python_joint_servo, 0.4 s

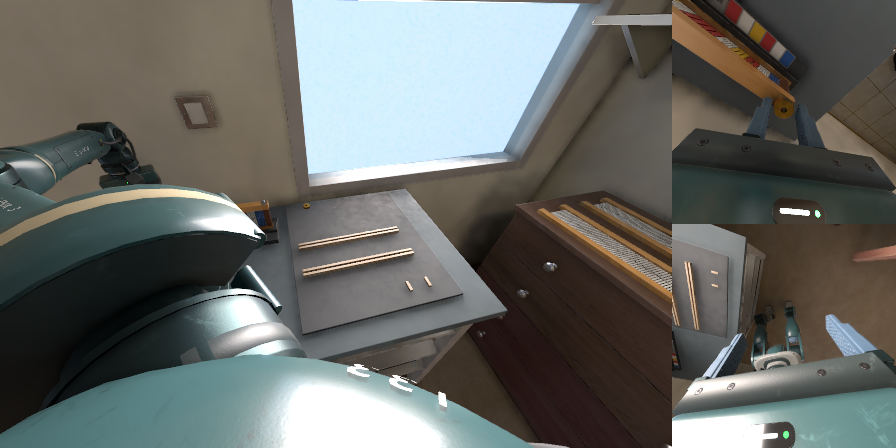R joints 150 30 -117 91 -41 98 -128, 390 -145 473, 0 0 -100, 0 -100 0, 110. L joints 87 119 -97 58 -84 83 23, 44 781 147, -1 0 -100, -100 10 1, 34. Torso joints 452. Base. Head 47 42. Camera 86 61 546, 51 54 -67, 73 -68 0
right.servo_j([2.617, 0.522, -2.048, 1.582, -0.708, 1.716, -2.241])
right.gripper.move(0.110)
left.servo_j([1.524, 2.070, -1.692, 1.012, -1.472, 1.453, 0.407])
left.gripper.move(0.034)
torso.move(0.452)
base.move(0.000, 0.000, 0.000)
head.move(0.821, 0.734)

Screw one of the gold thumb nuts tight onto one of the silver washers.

right.servo_j([2.615, 0.524, -2.049, 1.586, -0.709, 1.712, -2.240])
left.servo_j([1.541, 2.068, -1.697, 1.012, -1.485, 1.455, 1.286])
torso.move(0.453)
